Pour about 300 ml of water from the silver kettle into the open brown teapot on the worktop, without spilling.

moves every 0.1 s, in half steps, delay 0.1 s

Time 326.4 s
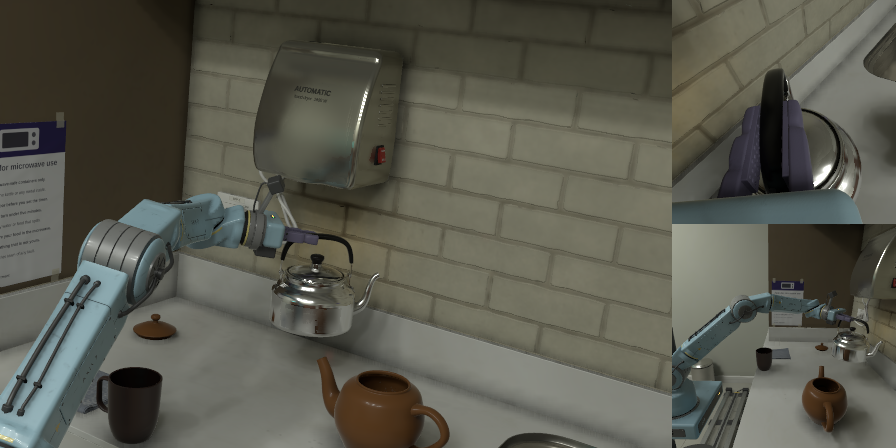C513 R505598624598511519519500402015e437589533

R514554540501498498500
R516550534
R515544531
R512538525
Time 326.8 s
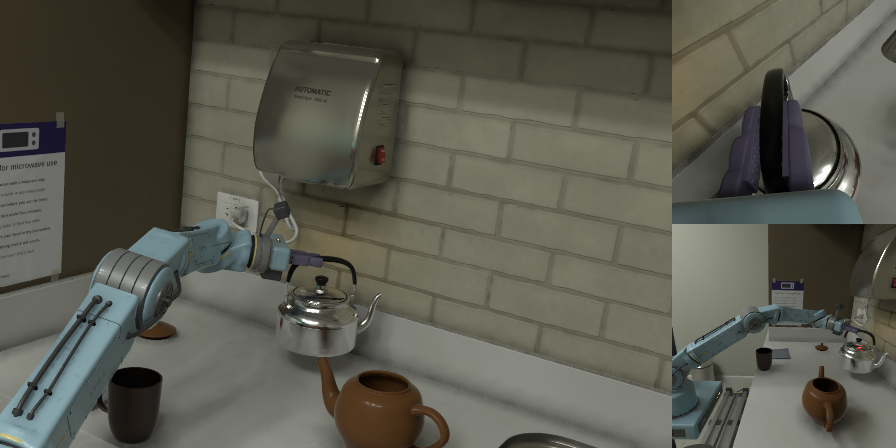C513 R508610633597510520520500402015e439601543

R509532516
R507524508
R503524506
R503522504
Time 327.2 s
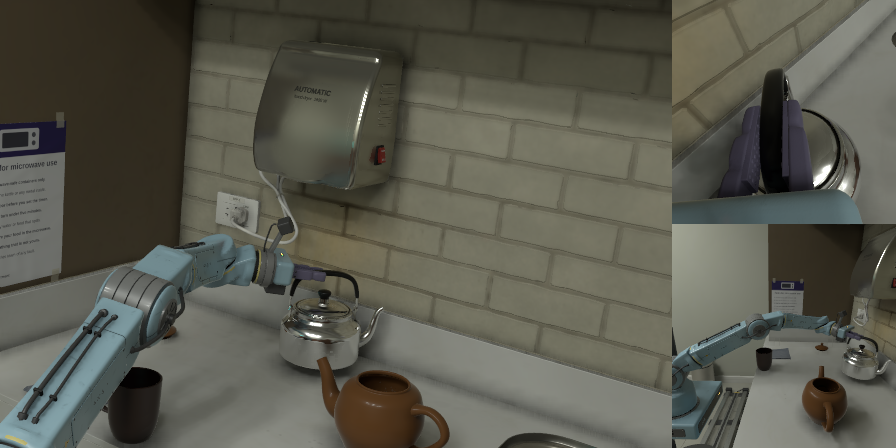C513 R510617636597510520520500402015e440609547

R503520504
R503516504
R501512503
R500504500
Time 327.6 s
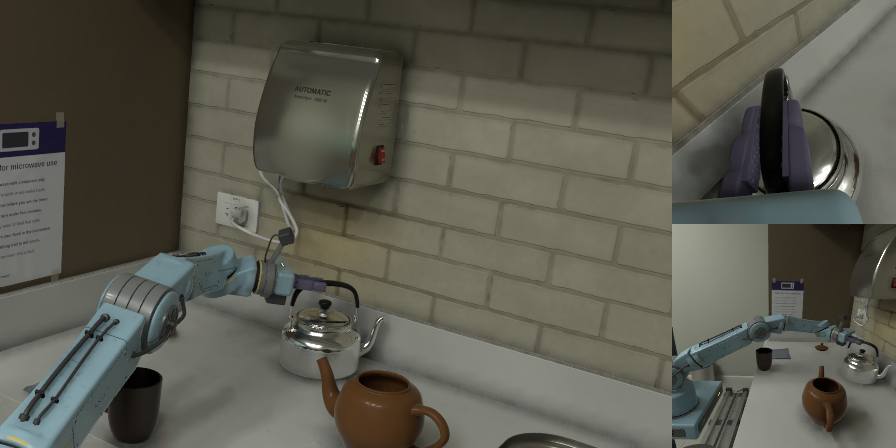C513 R511622637597510520520500402015e440612548

hold
hold
hold
hold
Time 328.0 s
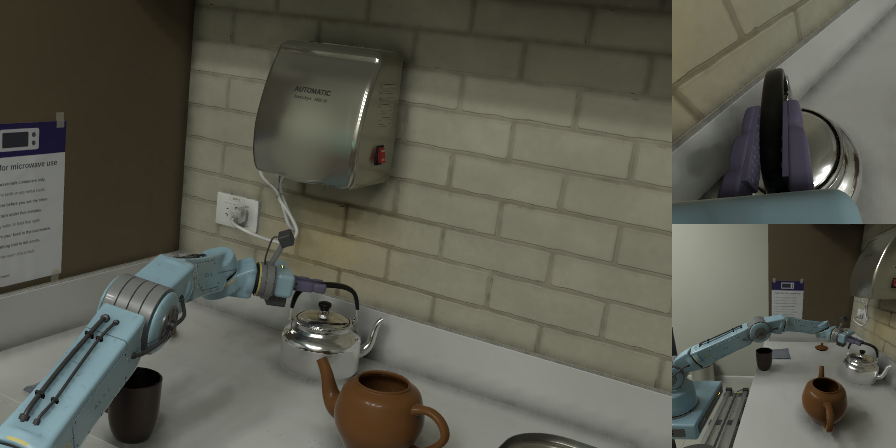C513 R511623637597510520520500402015e440612549

R498498499500500500517
hold
hold
hold
